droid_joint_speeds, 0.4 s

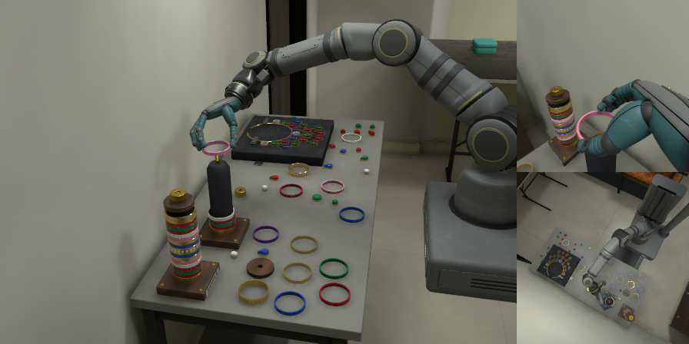R joints 30 51 23 63 48 66 -44, 609 27 232, -22 71 -66, 92 38 10, 51, tips 15 8 105, 18 67 106, 3 75 105. Torso joints 537. Base. Camera 262 980 709, 23 -85 -48, -97 -24 -4

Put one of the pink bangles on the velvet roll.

[0.00, 0.06, 0.00, 0.01, 0.00, -0.04, -0.06, 0.55, 0.000, 0.000, 0.000, 0.000, 0.000, 0.000, 0.000, 0.000, 0.000, 0.000, 0.000, 0.000, 0.000]
